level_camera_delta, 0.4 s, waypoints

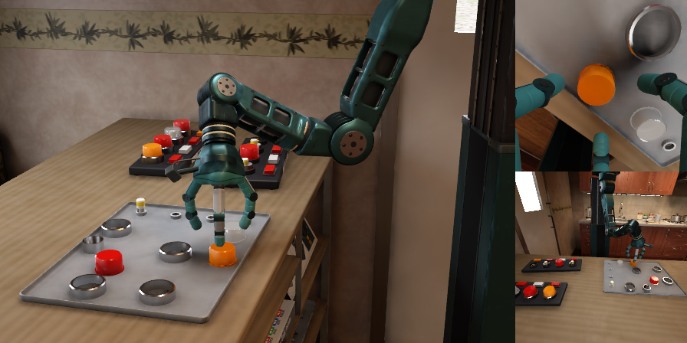R -71 494 1176, -1 100 1, -4 -1 100, 82, tips 0 -49 153, 43 25 153, -43 25 152. Base. Camera 1405, 0 31 95, 100 1 0

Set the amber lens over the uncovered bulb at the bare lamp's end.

R504510494499498499501t500500500i500501500m500501500 B500500500
